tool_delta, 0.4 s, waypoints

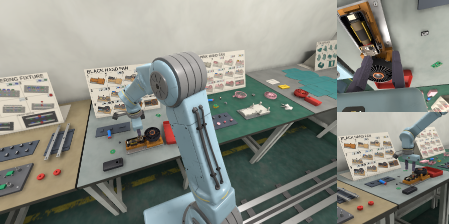R -159 505 460, 0 100 1, -32 -1 95, 40. Base. Camera 584, 0 66 75, 100 0 0

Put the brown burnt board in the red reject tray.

R503469510501500500500 B500500500
